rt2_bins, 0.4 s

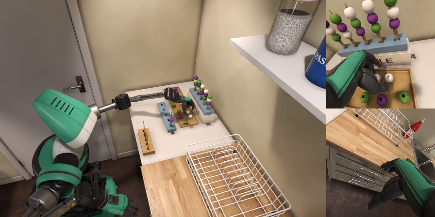R 401 -356 92, 0 0 -100, 100 0 0, 96, tips 15 -12 123, 21 106 124, 4 106 125, -13 107 122, -28 104 102. L 816 287 32, 29 -21 -94, -81 -58 -12, 31, tips 15 -15 124, 15 -78 126, 6 -43 74, -10 -40 66, -22 -39 59. Base. Camera 541 -723 988, 7 74 -67, 100 -9 0

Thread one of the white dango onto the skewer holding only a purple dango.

0 128 128 128 128 128 128 0 128 128 128 128 128 128 128 128 128 128 128 128 128 128 128 130 126 121 128 128 128 184 127 126 128 128 131 128 128 128 128 128 128 128 128 128 128 128 128 128
